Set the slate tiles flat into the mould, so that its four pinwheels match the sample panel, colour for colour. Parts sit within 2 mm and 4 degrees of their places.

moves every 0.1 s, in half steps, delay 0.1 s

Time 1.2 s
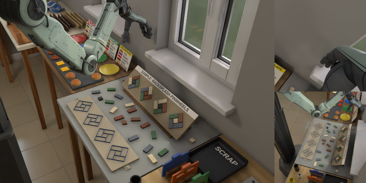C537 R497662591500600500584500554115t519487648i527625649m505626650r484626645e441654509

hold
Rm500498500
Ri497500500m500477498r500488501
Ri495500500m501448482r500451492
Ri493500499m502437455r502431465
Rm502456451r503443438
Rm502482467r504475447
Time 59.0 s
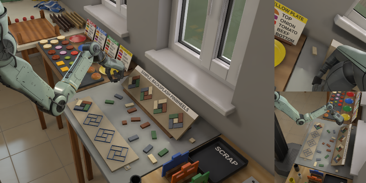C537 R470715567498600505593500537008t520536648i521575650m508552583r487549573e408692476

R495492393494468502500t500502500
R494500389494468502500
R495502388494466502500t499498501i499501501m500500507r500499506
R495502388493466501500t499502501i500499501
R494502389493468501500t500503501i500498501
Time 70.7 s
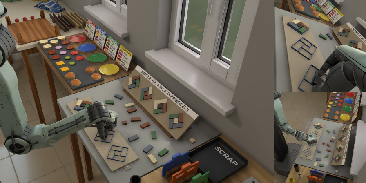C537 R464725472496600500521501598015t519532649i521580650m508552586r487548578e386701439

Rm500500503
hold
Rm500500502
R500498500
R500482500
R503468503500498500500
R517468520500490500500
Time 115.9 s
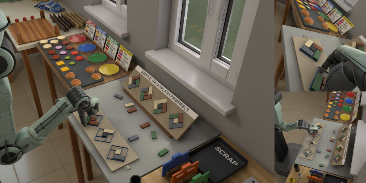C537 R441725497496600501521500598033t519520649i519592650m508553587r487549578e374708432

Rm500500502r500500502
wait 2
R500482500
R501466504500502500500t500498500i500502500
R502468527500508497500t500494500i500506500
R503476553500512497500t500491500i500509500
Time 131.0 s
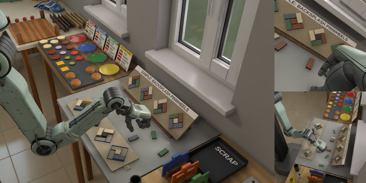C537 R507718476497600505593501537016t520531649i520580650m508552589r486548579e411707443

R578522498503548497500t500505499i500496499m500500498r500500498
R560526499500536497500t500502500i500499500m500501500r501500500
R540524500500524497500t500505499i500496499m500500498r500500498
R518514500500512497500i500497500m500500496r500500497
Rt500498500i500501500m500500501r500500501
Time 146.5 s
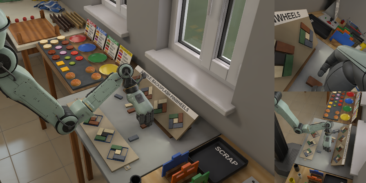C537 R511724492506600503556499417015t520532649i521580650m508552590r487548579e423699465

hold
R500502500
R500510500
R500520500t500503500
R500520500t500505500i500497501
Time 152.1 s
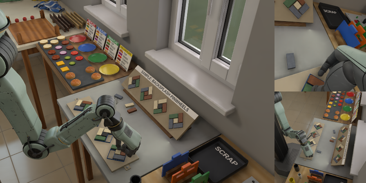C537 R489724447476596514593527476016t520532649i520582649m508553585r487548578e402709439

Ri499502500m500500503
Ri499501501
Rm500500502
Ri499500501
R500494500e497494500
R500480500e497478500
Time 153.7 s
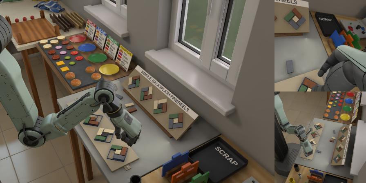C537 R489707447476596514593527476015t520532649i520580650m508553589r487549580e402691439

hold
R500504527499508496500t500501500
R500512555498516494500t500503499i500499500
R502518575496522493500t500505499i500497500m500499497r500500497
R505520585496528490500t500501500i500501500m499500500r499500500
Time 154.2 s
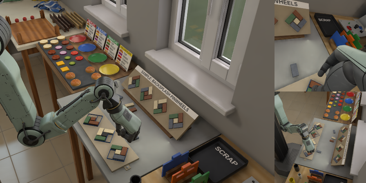C537 R490709457482597515591523465012t520535648i520579650m508553588r487549579e399691441

R505522591496530490500t500498500i500501500r500500501
R503522592495530491500m500500502
R505522594495530491500
R504524600495532491500
R505524607495534491500
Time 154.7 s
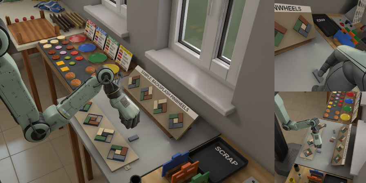C537 R492715484495599513578512438014t519533648i521579650m508553590r487549580e403691448

R505518610493534492500
R506512611492534491500
R505514604492532494500
R503520592493530495500
R504524568496522495500
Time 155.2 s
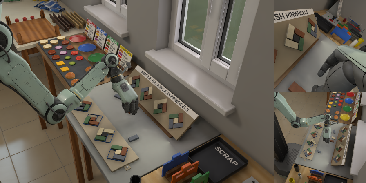C537 R493721512505600504555501416014t519533648i521579650m508552590r487549580e415683470

R502522546497514497500
R501512520
hold
hold
R500500500
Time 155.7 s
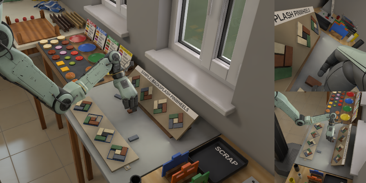C537 R494724518507600502550499413014t519533648i521579650m508552590r487549580e417681475

R500502500
R500512500
R500520500
R500520500t500504500i500496500
R500514500t500502500i500498500m500500499r500500499
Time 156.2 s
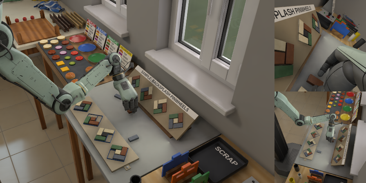C537 R494727518507600503550499413013t520534648i521579650m508552590r487549580e417681475

Rt500500501i500501500m499500500r499500500
R500502500t500502500i500498500
Rt500503500i500496500m500500501
Rt500504500r501500500
Rt500504500i500496500
Rt500501500i500499500
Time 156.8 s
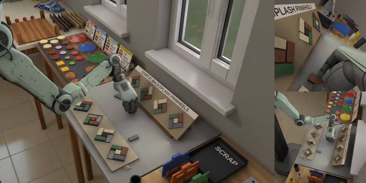C537 R494728519507600503550499413007t519537649i521575650m508552590r487549580e417681475

Rt500503499i500496499m500500498r500500498
Rm500499496r500500496
Rt501505499i501495499
Rm500500496r500500496
hold
Rt500505499m500500497r500501498
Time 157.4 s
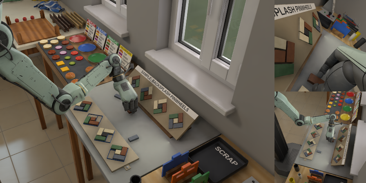C537 R494728518507600503550499413007t520537649i521574650m508552584r487549574e417681475

hold
R500494500
R500476500m500501499r500500499
R497464487501494502500
R484464463505484503500
R476472442508476503500
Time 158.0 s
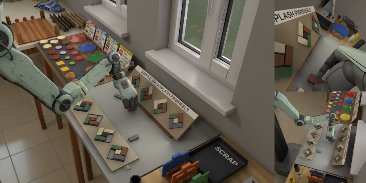C537 R493722517506600504553500415007t519537649i521574650m508553582r487549572e415683471

R471480430510470505500
R468486424510468505500
R466494415511464506500
R463500405512458508500
R461500404511456509500
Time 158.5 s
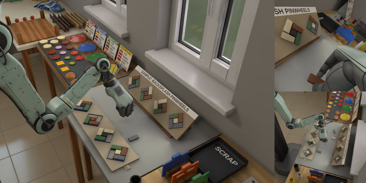C537 R484718496497599515576512437007t519537649i521574650m508553582r487549572e398691447

R461500409511460509500
R463500415508462509500
R467500423505464509500
R472506434505470509500
R479516449504478507500
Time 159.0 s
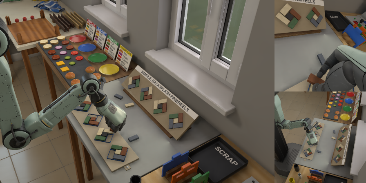C537 R473718472482596520593524470007t519538649i521574650m508553582r487549572e381692436

R488518468501486504500
R495510488
R499504498
Rt502505499
hold
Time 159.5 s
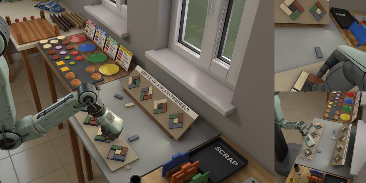C537 R471721467478595520594526479007t519538649i521574650m508553582r487549572e378692436

R500502500
R499508498500502500500
R499512498
R500512500
R502508499
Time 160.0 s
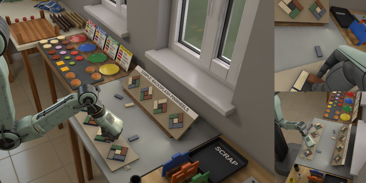C537 R471723466478595520594527478007t520538649i521574650m508553582r487549572e377692435

R502502496
R502502496497500500500t500502499i500498499
R501504502493500501500t500501500i500499500
R501504504491500502500t500499500i500501500
hold
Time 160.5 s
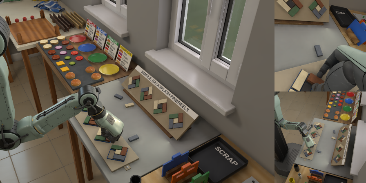C537 R471724466477596517594526477008t520536649i521574650m508553582r487549572e378692435

Rt500499500i500502500
Rt500499500
Rt500496500i499506500
Ri499507500
Ri499507500
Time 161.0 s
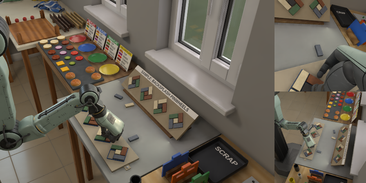C537 R471724466477596515594526477012t520534649i521577650m508553582r487549572e378692435

hold
hold
Ri499504501
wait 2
R500484500
R503468500500502500500
R515470502497512497500i500499500m500500502r500499503
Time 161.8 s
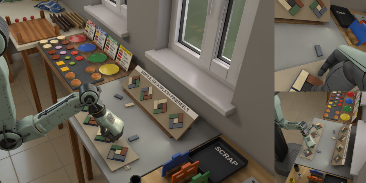C537 R471721466477596516594526477017t520532649i520583650m508553582r487549572e379692436

R528482505495526491500i500497500m500499504r500499505
R543492507492540488500t499500500m500499504r500499505
R555498508491550487500m500499504r500500504
R562500510488556484500m500500503
R560504511487556485500
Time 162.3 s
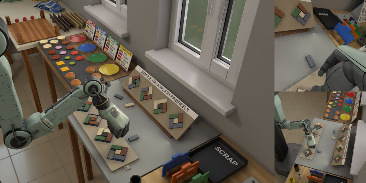C537 R483718468492599515582515444015t519532649i520581651m508552587r487548579e390692440

R556512512487550488500m500501502
R549520511486544491500r500500501
R536524508489534494500
R525522505493522495500
R511512501497510497500
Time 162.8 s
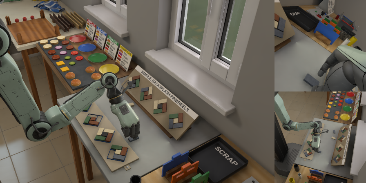C537 R496723470505600504553500415015t519532649i520581651m508552590r487548580e404690449

hold
R499500498500500500500
hold
R500504500
R501512502
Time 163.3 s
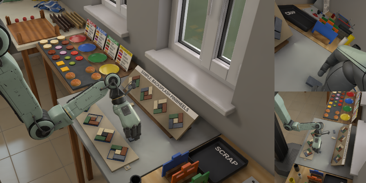C537 R497724470506600503550499414015t519532649i520581651m508552590r487548580e404690449

R501520502t500502500i500496500
R500520500i500497500
R500514500t501505499i501494499m500500499r500500498
Rt500501500i500498500m499500500r499500500
R501504502i500498500
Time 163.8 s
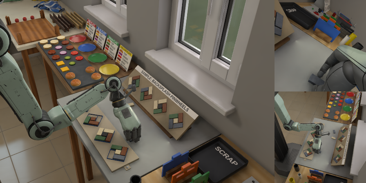C537 R497728470507600503550499414010t520535648i521577650m508552589r487548579e403690448

Rt500503500i501495499m500500498r500500499
Rt500504499i501495499m500500496r501500496
Rt500504499i501495499
Rm500500496r500500496
Rr500501497
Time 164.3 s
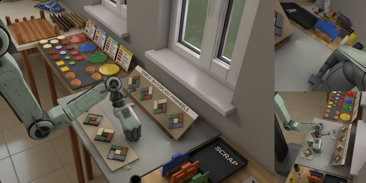C537 R498728470507600503550499414008t519536648i521573650m508553585r487548575e403690448

Rm500500497
hold
R500500500
R500486500
R498468501500498500500
R490462506501486502500t501504499r500500499
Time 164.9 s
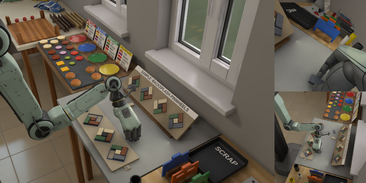C537 R498726470506600503551499414008t519536648i521573650m508553582r487549573e404690449

R478466514503470503500
R464474523502454506500
R458480531502442506500
R455488534504438507500
R454496532504436507500
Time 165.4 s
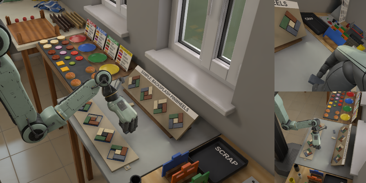C537 R489718476500600506580503440007t520536648i521573650m508553582r487549572e394692443

R455500534504436507500
R455502534502438509500
R455502534499438508500
R455502534499436508500
R455500537499436508500
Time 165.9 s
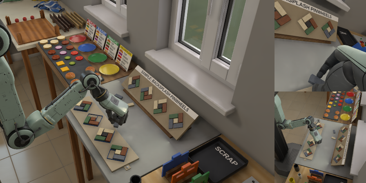C537 R476718485490599503599510497007t520536648i521573650m508553582r487549572e385692437

R454500535499438508500
R454500535499438508500
R454502535497438508500
R453502538495438507500
R453500538495436507500
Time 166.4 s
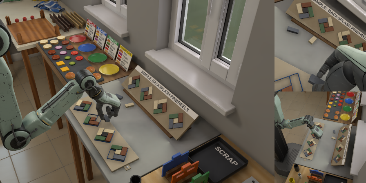C537 R462718495485598491583518553007t520536648i521573650m508553582r487549572e384692436

R452500536495436507500
R452502536494438505500
R455502534494444505500
R460502530495450504500
R470510523495462504500
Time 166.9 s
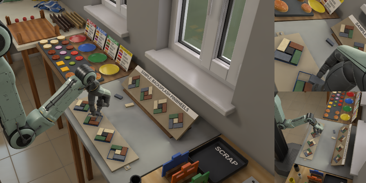C537 R450718504491597477540524588007t520537648i521573650m508553582r487549572e388692439

R479518516497474503500
R491514508498486501500
hold
hold
hold
